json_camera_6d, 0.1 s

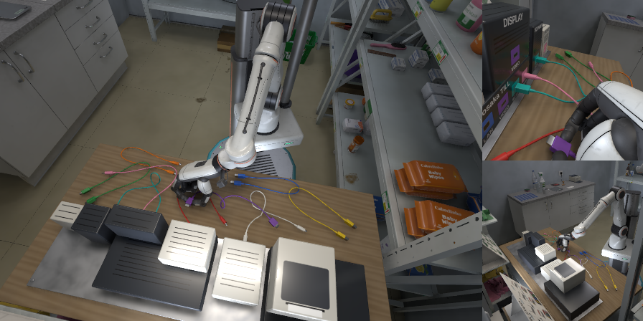R -183 151 854, -20 82 53, -95 -30 11, 5, tips 26 48 155, 26 83 155, 9 64 89, -15 61 79, -31 60 72. Base. Camera 810, 5 -57 -82
{"arm": {"position": [-0.183, 0.151, 0.854], "rotation": [-0.252, 0.479, -0.841, -0.947, -0.301, 0.112], "gripper": 0.005, "thumb": [0.026, 0.048, 0.155], "index": [0.026, 0.083, 0.155], "middle": [0.009, 0.064, 0.089], "ring": [-0.015, 0.061, 0.079], "little": [-0.031, 0.060, 0.072]}, "base": [0.000, 0.000, 0.000]}

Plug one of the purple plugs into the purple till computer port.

{"arm": {"position": [-0.181, 0.156, 0.864], "rotation": [-0.273, 0.480, -0.834, -0.945, -0.298, 0.138], "gripper": 0.000, "thumb": [0.029, 0.067, 0.146], "index": [0.029, 0.066, 0.147], "middle": [0.009, 0.064, 0.088], "ring": [-0.015, 0.062, 0.078], "little": [-0.031, 0.059, 0.072]}, "base": [0.000, 0.000, 0.000]}
